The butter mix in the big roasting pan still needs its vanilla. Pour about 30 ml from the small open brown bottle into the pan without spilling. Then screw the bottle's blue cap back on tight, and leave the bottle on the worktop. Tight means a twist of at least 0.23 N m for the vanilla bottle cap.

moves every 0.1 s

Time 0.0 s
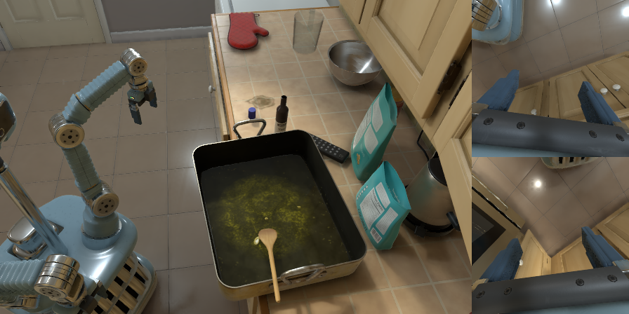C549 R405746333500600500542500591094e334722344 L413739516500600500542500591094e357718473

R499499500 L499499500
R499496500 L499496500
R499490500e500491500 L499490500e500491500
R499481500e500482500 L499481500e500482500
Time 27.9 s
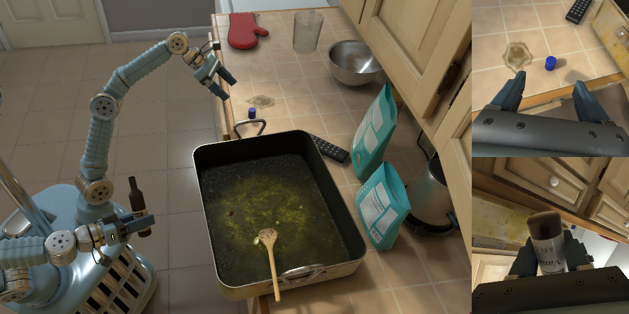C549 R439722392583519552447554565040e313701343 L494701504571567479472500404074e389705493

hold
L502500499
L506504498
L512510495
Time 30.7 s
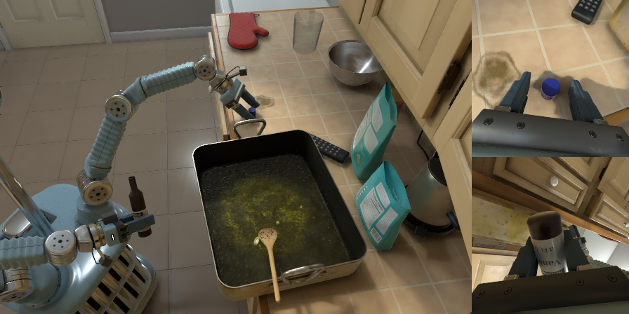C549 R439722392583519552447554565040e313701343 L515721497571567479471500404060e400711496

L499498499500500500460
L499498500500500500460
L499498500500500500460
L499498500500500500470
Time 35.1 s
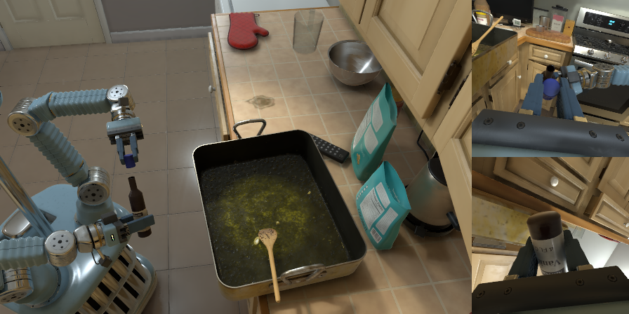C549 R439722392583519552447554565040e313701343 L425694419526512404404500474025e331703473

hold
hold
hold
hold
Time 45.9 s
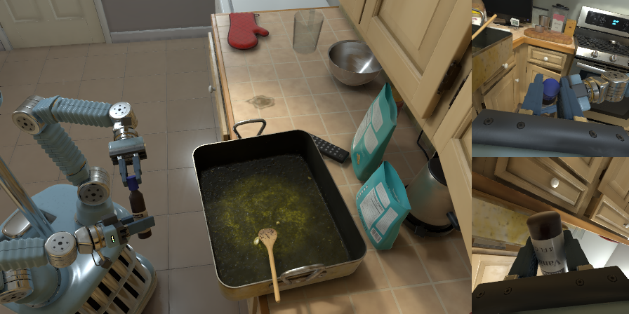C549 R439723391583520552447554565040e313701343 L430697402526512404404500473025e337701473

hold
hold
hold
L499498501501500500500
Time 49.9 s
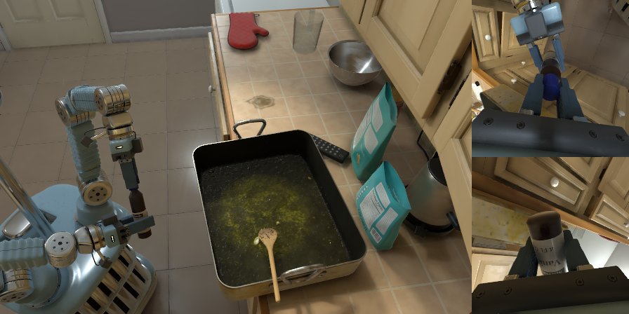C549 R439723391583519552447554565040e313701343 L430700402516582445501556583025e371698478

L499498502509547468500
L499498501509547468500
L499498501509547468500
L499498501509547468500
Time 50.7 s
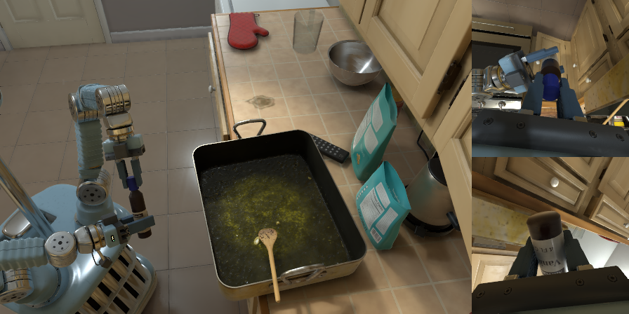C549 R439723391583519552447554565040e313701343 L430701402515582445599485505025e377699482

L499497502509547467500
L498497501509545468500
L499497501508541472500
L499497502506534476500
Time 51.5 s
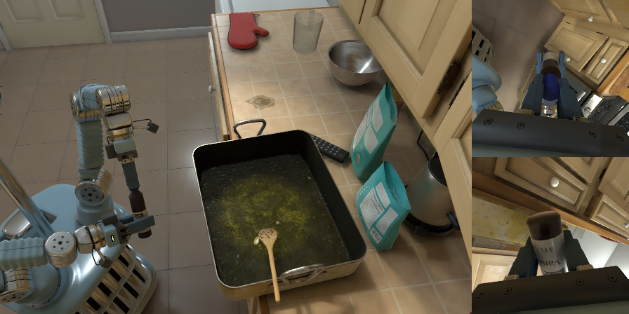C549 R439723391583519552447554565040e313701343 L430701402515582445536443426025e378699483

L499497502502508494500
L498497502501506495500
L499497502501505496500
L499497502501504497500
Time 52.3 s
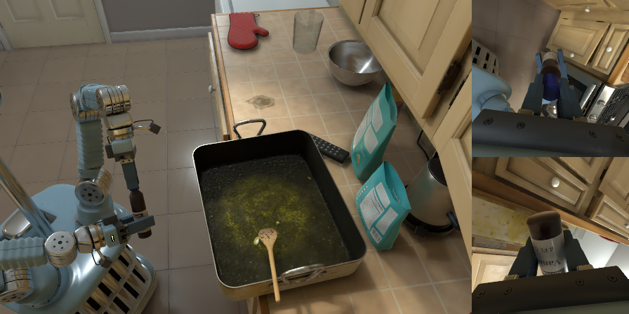C549 R439723391584519551447554565040e313701343 L430701402515582444520442421025e377699483

L498497501501502498500
hold
L499497502
L499497502500501499500
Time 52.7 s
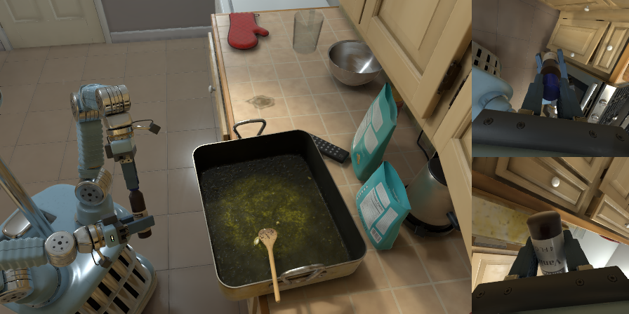C549 R439722391584519551448554566040e313701343 L430701402515582445518443420025e378699483

hold
L498497502501501498500
R499498500500500500500 L499499500500500500500
hold
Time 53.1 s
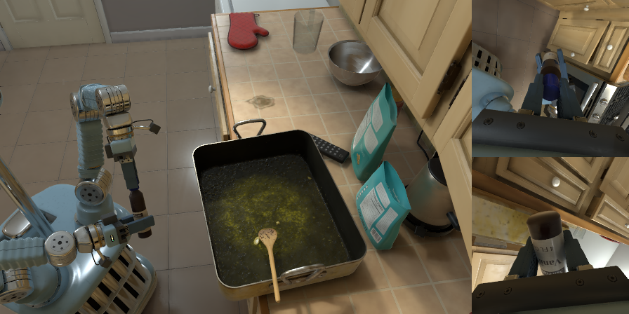C549 R439722391584519551448555566040e313701343 L430701402515582444516443420025e378699483

hold
R499498501
hold
hold
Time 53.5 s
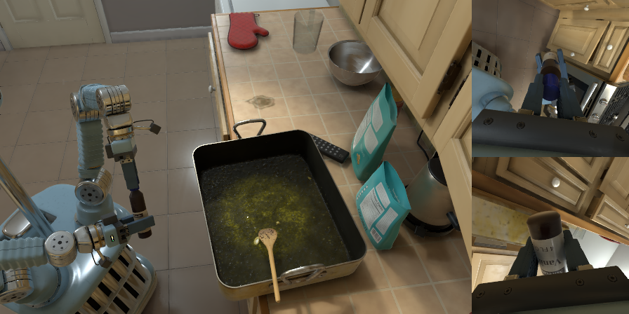C549 R439723391584519551448554565040e313701343 L430701402515582444517442420025e378699483

L499498501500501499500
L499498501500502498500
hold
L499499500501502499500
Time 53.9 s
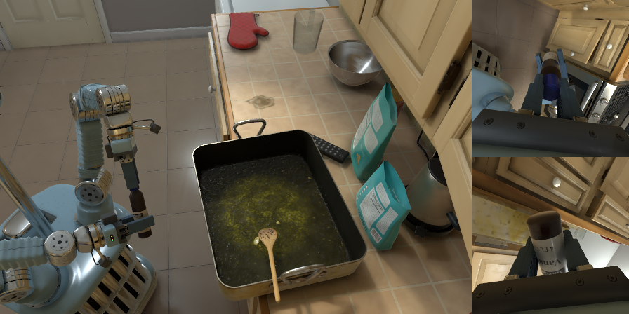C549 R439722391584519550448555566040e312701343 L430701402515582444516442420025e377699483

hold
hold
hold
hold
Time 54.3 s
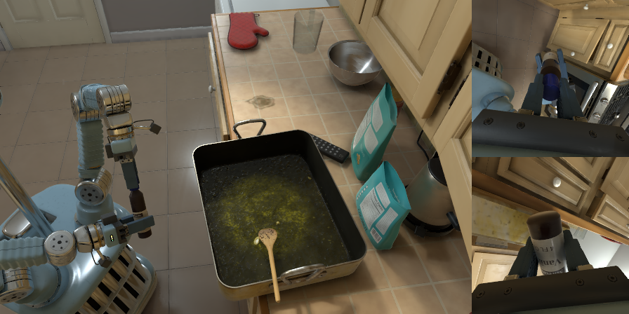C549 R439722391584519550449555566040e312701343 L430701402515582444515442420025e378699483

hold
hold
hold
hold
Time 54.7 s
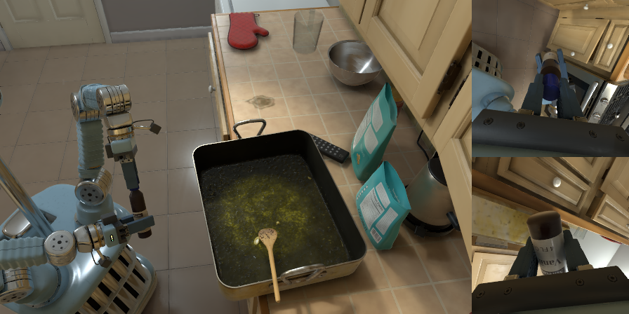C549 R439722391584519550449555566040e312701343 L430701402515582444515442420025e378699483

L499499501500501499531
hold
hold
L499499500
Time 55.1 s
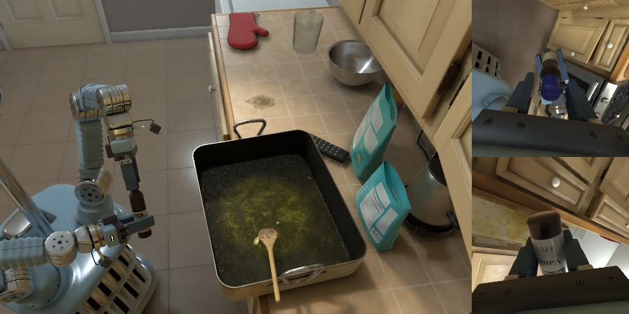C549 R439722391584519551448554566040e313701343 L430701402515582444514442420056e377699483

hold
hold
L499498500499495503500
L499498500498486510500
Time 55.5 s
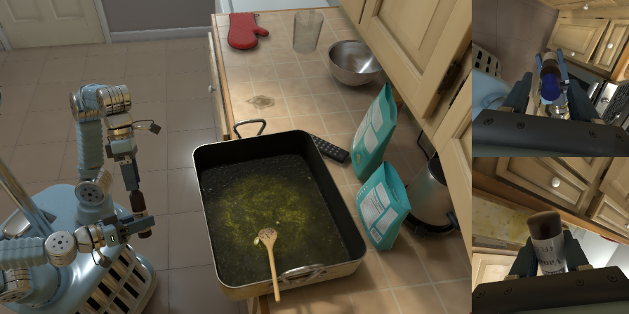C549 R439722391584519551448554566040e313701343 L430701402515582444517442420056e377699483

L499499500496475517500
L499499500494466523500
L498499501493461526500
L499498501492459528500
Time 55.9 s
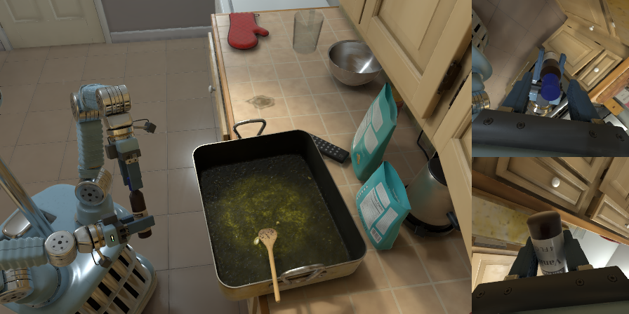C549 R439722391584519551448554566040e313701343 L430701402515582445563449442056e378699483

L499498501492459528500
L500499500493459528500
L499499500493459527500
L499499500493459528500
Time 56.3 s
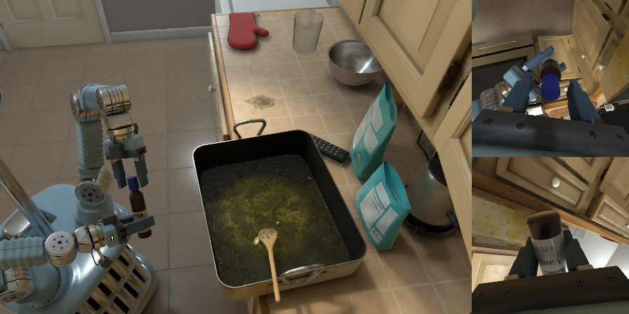C549 R439723391584519551448554566040e313701343 L430701402515582445597477493056e378699483

L498498501493463526500
L499499500494469521500
R499498502502500500500 L499498501495478513500
R498497505504500501500 L498496501494489505500e477497497
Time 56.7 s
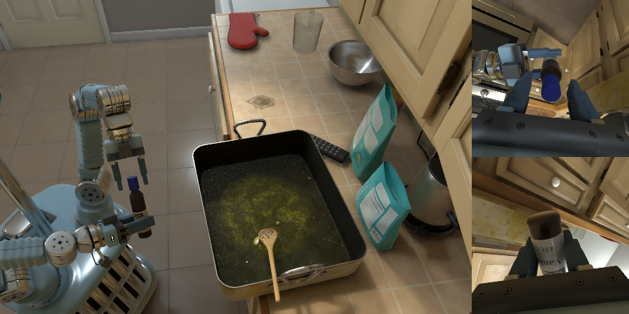C549 R439722391584519551448554566040e313701343 L430701402516581444593507537056e376699483

R496496510508500502500 L498495502491496498500e462496496
R495494515511500503500 L499495502488498493500e452497497
R494493518513500504500 L499495503486498491500
R494493519514500504500 L500496503485498490500
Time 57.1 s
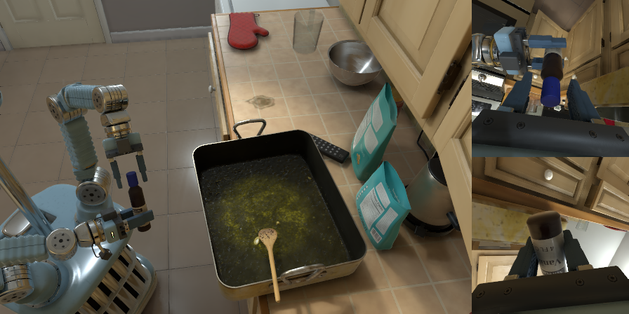C549 R438721397583515554446542573040e313701343 L430699402523571433591507540056e360698482

R495493518515500504500 L500498501485498490500
R495493518514500504500 L500499500485498490500
R495492519514500503500 L500501500485498491500
R494491519514500503500 L501502500485499491500
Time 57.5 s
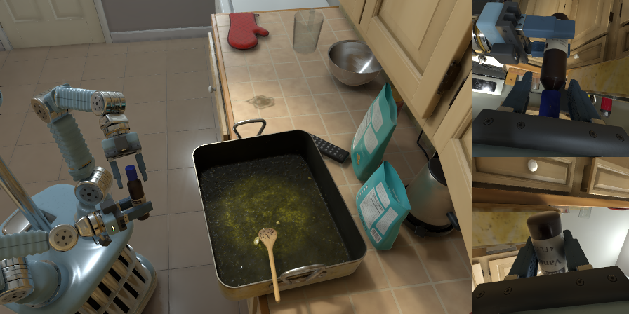C549 R436719404583509556444524579040e313701344 L430699403534551421591504541056e347701486

R494491518515500504500 L501503500485499490500
R494490518515500504500 L501505500485499490500
R495491516512500503500 L500506502487499492500
R497493512509500502500 L500505502491500494500
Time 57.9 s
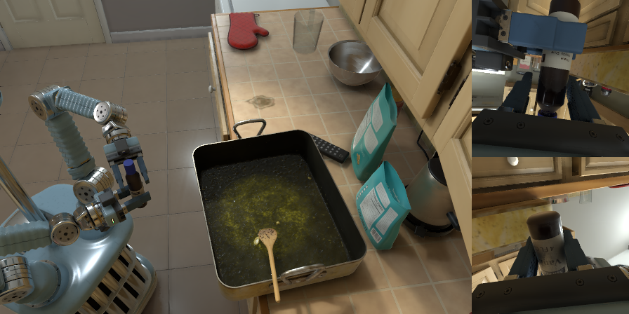C549 R434716411582502557443505582040e314700345 L431702403540530413591500542056e341705493

R497496507506500501500 L500503501495500496500
hold
R499498500 L499499500
L499498500500500500500
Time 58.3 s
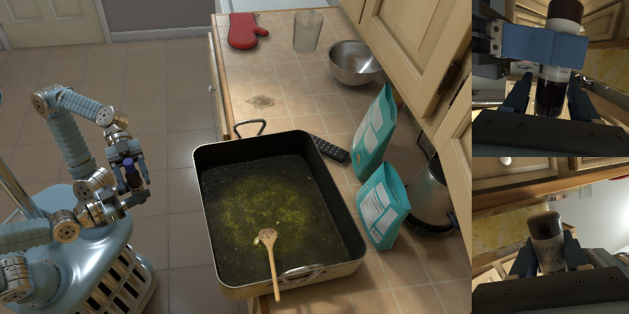C549 R434715413582500557443500582040e314700345 L431703403541524412591499542056e341706496

hold
hold
hold
hold
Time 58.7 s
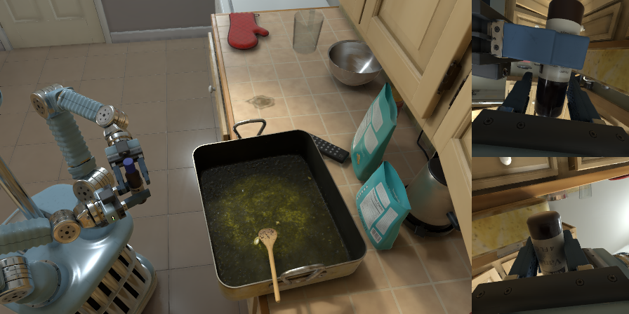C549 R434715413582500557443500582040e314700345 L431703403541524412591499542056e341706496

hold
hold
hold
hold
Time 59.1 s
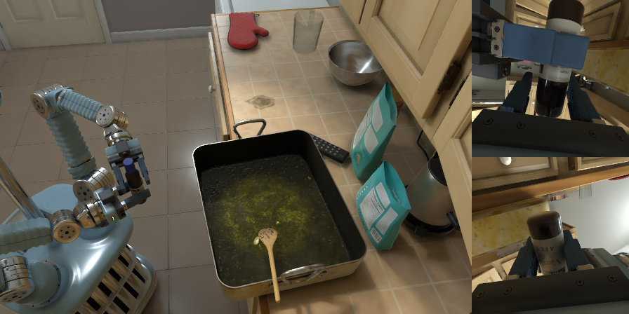C549 R434715413582500557443500582040e314700345 L431703403541524412591499542056e341706496

hold
hold
L499499500500500500496
L499499501500500500460
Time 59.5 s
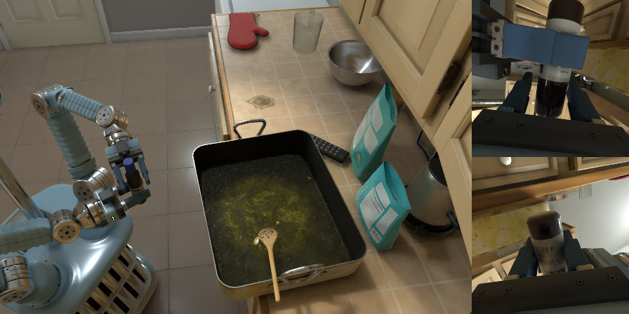C549 R434715413582500557443500582040e314700345 L431703403541524412591499542052e341706496

L500499501500500500460
L499498500500500500460
hold
hold
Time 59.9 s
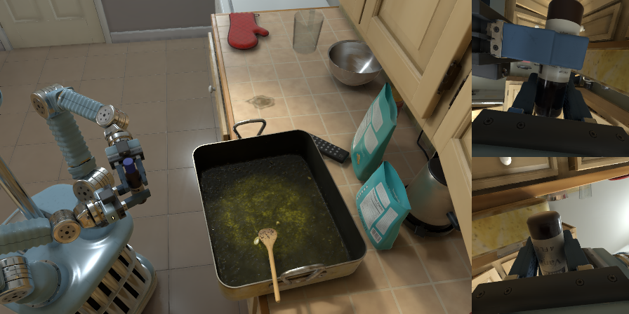C549 R434715413582500557443500582040e314700345 L431703403541524412591499542040e341706496

hold
hold
R499499500500500500520
hold
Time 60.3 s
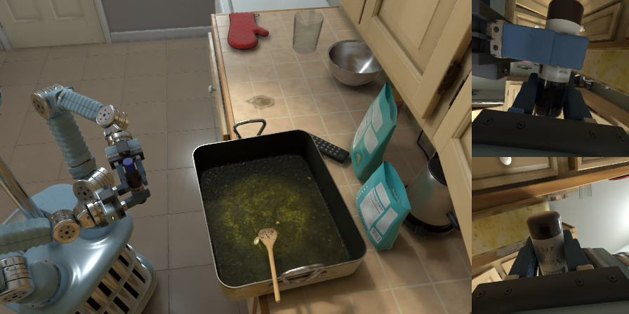C549 R434715413582500557443500582041e314700345 L431703403541524412591499542040e341706496

hold
hold
R498498500
R492498496
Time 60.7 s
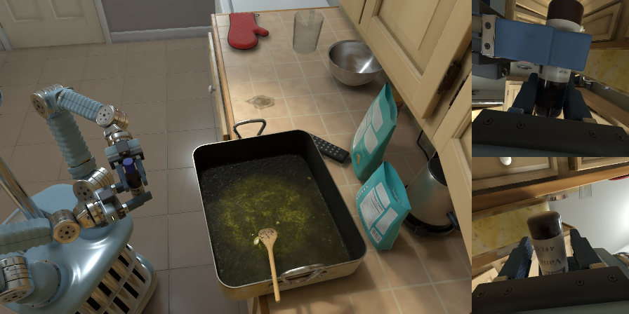C549 R434715413582500557443500582060e314700345 L431703403541524412591499542040e341706496

R484498491
R473498482
R464498476 L500498501
R459498473 L503497505500499500500
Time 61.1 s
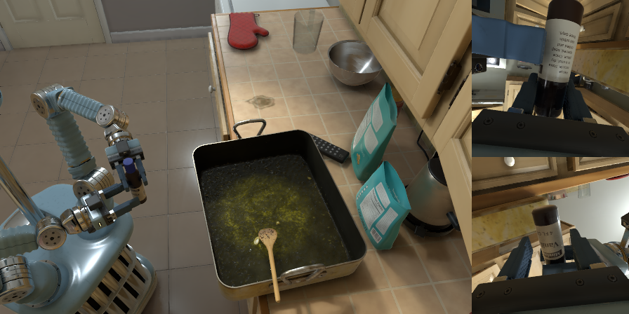C549 R424715406582500557443500582060e304704340 L431703403541524412591499542040e341706496

R461499474e462528467 L508496512500497500500
R470499480e474526468 L516493522500495500500
R480499487e486520475 L524490530500493500500
Re494510487 L531487538500491500500
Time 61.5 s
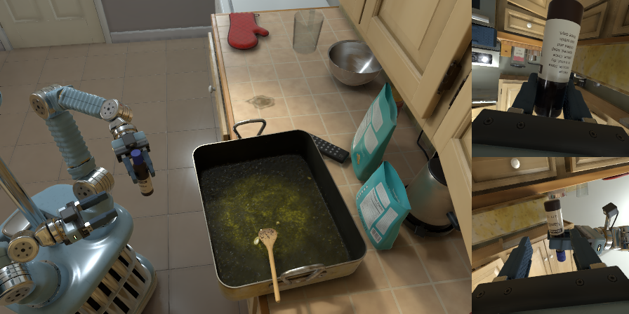C549 R412715397582500557443500582060e292714329 L437701411546525415588500547040e341706495

R497499499 L536486542500489500500
L538486544500488500500
L539486543500489500500e511493491
L540486542500489500500
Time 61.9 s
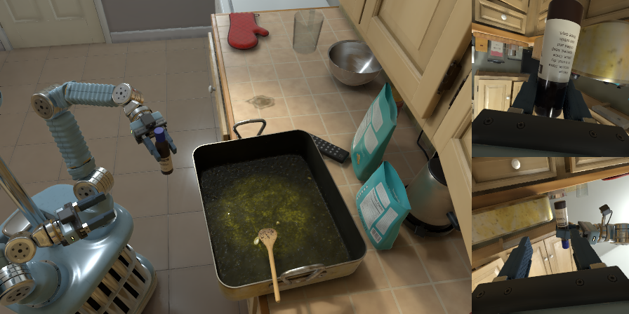C549 R411715397582500557443500582060e292715327 L452696428558525423580500560040e344704493

L542487542500488500500
L542488540500488499500
R499499500 L543487539500488499500
L544488537500488500500
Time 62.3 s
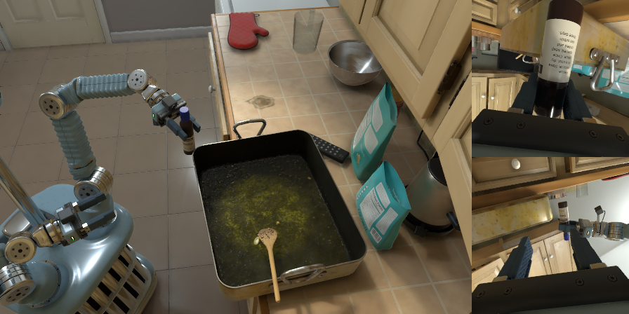C549 R411715397582500557443500582060e292714327 L469691445570525433570499572040e353701491

L546489536499488500500
L548491534499488499500
L549493533500488499500
L550494531500488499500
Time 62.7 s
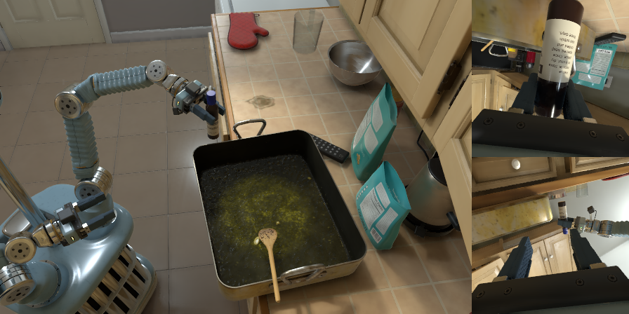C549 R411715397582500557443500582060e291715327 L489688459580525445557499582040e367700490

L551496528500488499500
L552499525499487499500
L553502521499487499500
L553506517499488499500
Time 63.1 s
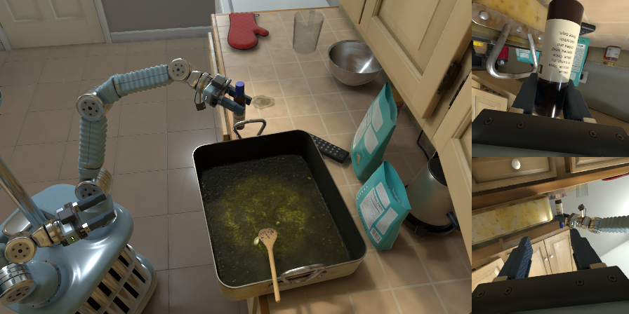C549 R411715397582500557443500582060e291715327 L510689470588525459542500591040e384702489

L552509514500489499500
L547513510500490499500
L538514506500491499500
L526514503499494499500
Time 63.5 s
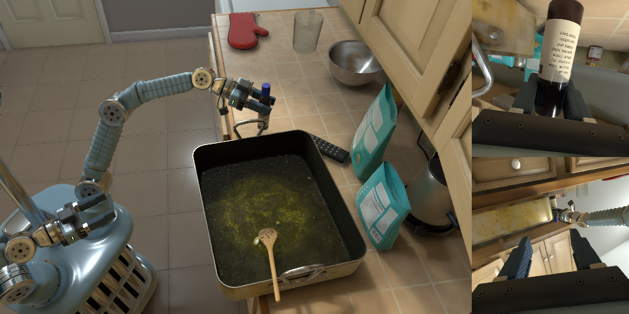C549 R411715397582500557443500582060e291715327 L529695475593525472529499596040e400708488

L514511501499496499500
L505507500
L501504498
L499501499
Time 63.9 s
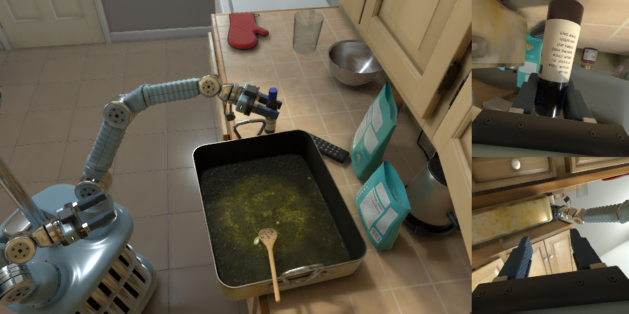C549 R411715397582500557443500582060e291715327 L534699475594524475526500597040e402709487

hold
hold
hold
hold
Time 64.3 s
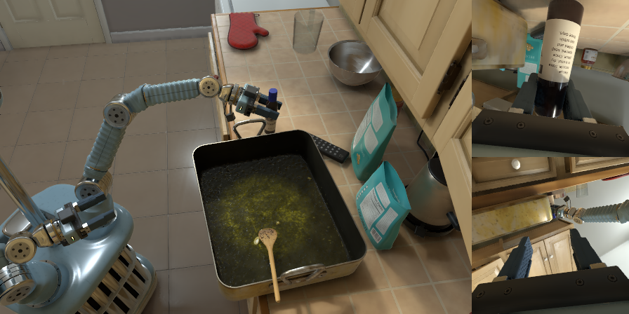C549 R411715397582500557443500582060e291715327 L533699475594524475526500597040e402709487

hold
L498497499
hold
hold
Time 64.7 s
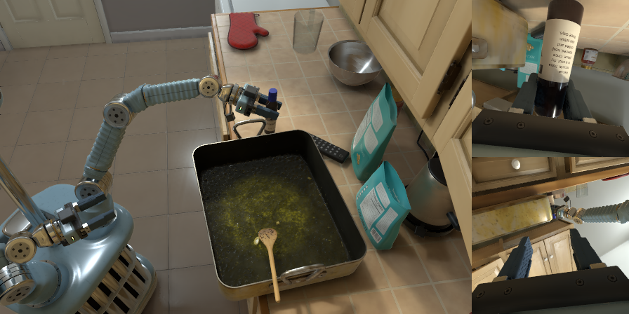C549 R411715397582500557443500582060e291715327 L533699475594524475526500597040e402708487

hold
hold
L499499500
L499501500
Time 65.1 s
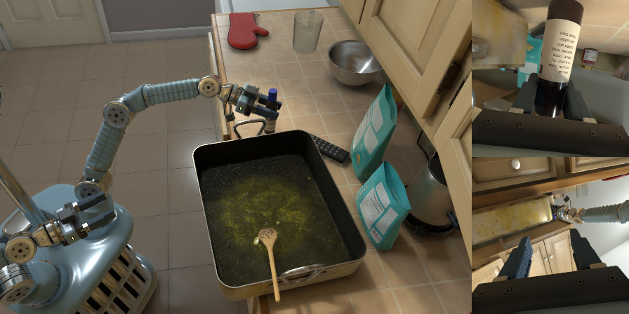C549 R411715397582500557443500582060e291715327 L533699475594524475526500597040e402708487

L499503500
L498503499
L498502500
L498502500
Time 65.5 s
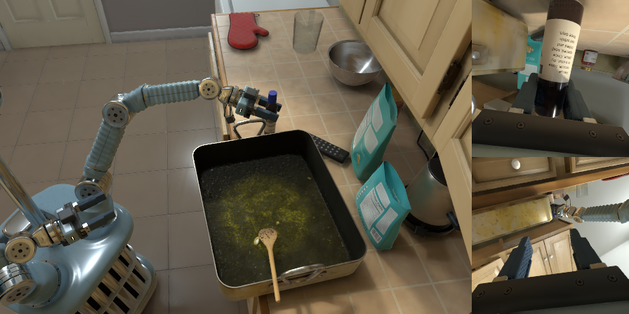C549 R411715397582500557443500582060e291715327 L533701475594524475526500597040e401708488

L499503500
L499503500
L499498500
hold
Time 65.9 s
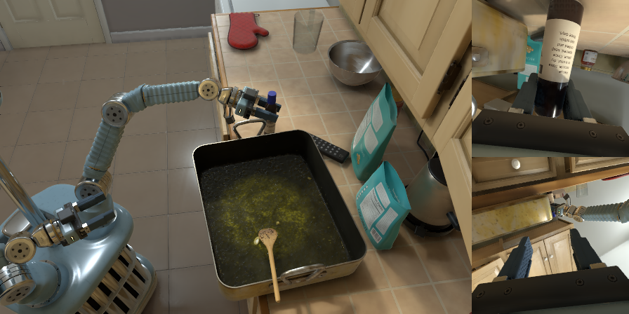C549 R411715397582500557443500582060e291715327 L533702475594523475526500597040e400708488

hold
hold
hold
hold
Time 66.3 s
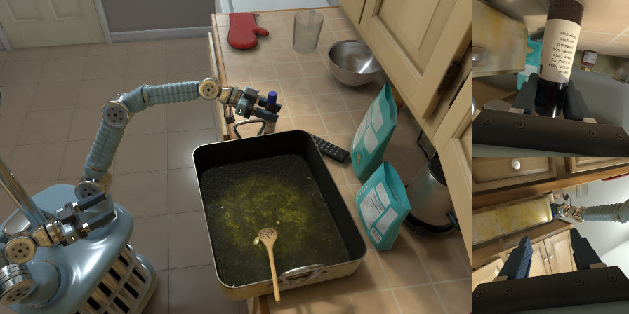C549 R411715397582500557443500582060e291715327 L533702475594524475526500597040e401708488

hold
L499498500500500500524
hold
hold
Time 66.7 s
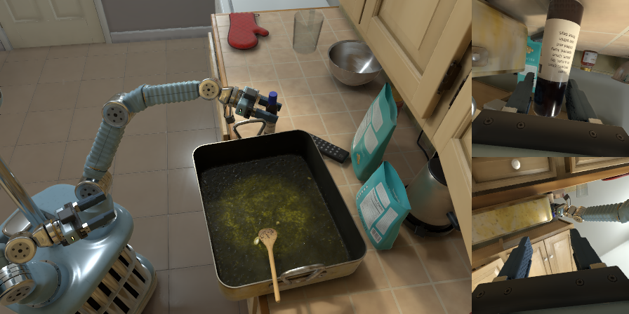C549 R411715397582500557443500582060e291715327 L533701475594524475526500597057e401708488

hold
hold
L496498501
L492496502
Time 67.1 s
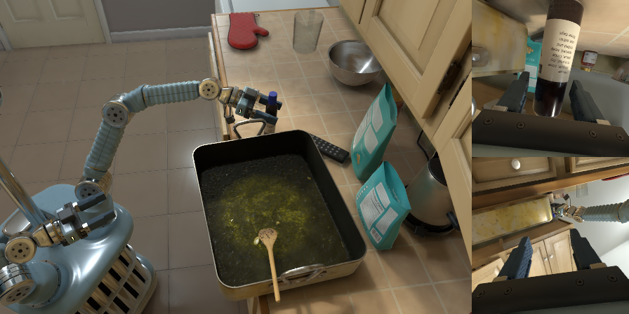C549 R411715397582500557443500582060e291715327 L533702475594524475526500597064e400708488

L484494504
L475492506
L466489509
L460488510
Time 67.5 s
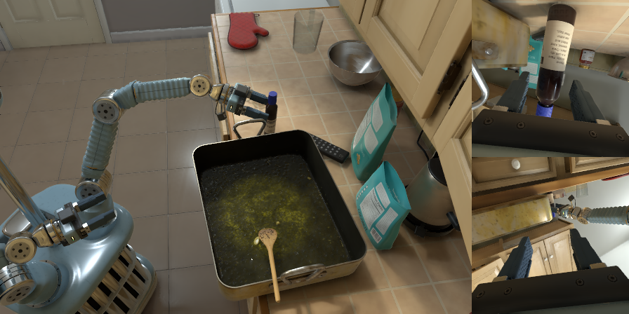C549 R411715397582500557443500582060e291715327 L524699478594523475526500597064e391705489

L460489510
L464490509
L472492508
L481494506
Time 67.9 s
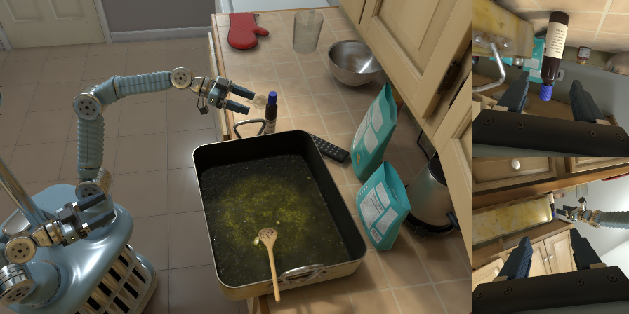C549 R411715397582500557443500582060e292715327 L510696481594523475526500597064e377701489

L489496503
hold
hold
hold
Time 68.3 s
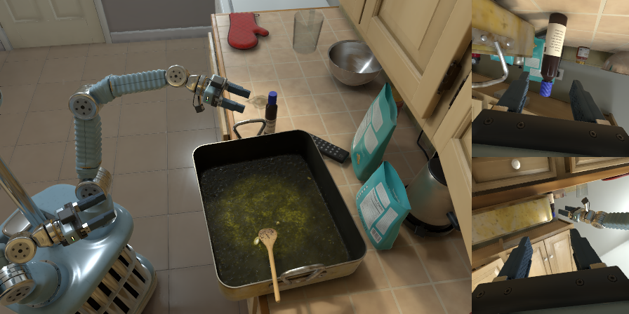C549 R411715397582500557443500582060e292715327 L507695482594524475526500597064e375701489

hold
hold
hold
hold
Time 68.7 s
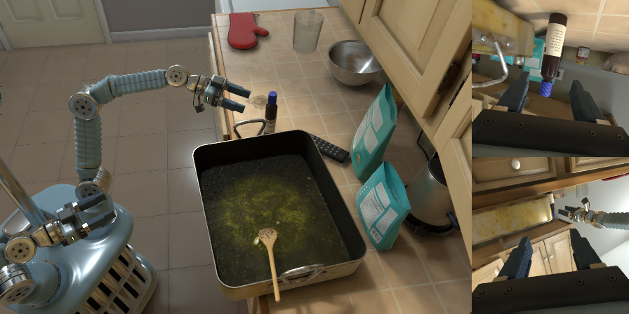C549 R411715397582500557443500582060e292715327 L507695482594524475526500597064e375701489

hold
hold
hold
hold
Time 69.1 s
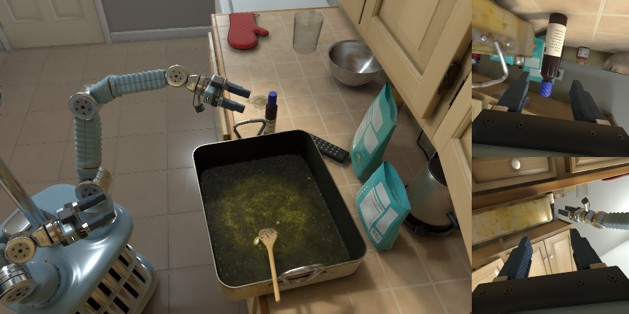C549 R411715397582500557443500582060e292715327 L507695482594524475526500597064e375701489

hold
hold
hold
hold
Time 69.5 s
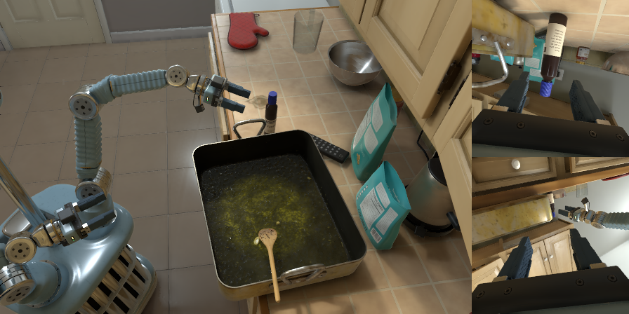C549 R411715397582500557443500582060e292715327 L507695482594524475526500597064e375701489

hold
hold
hold
hold
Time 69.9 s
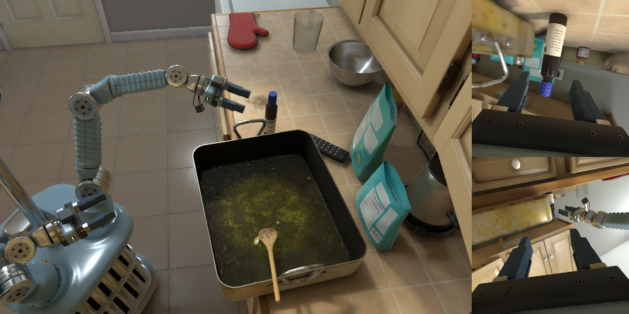C549 R411715397582500557443500582060e292715327 L507695482594524475526500597064e375701489

done
